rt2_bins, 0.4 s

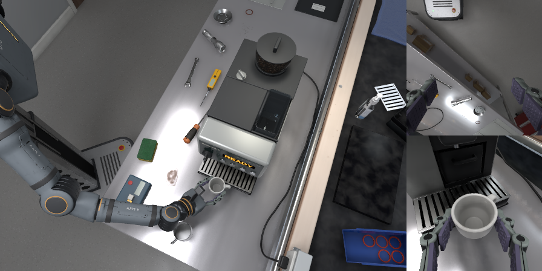R 573 -516 105, 82 27 -50, 32 -95 0, 59. L 402 336 499, 0 0 -100, 0 100 0, 106. Camera 469 -721 1113, 12 38 -92, 93 -36 -2

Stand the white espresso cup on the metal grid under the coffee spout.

0 160 151 124 128 128 126 134 128 128 128 128 128 128 0
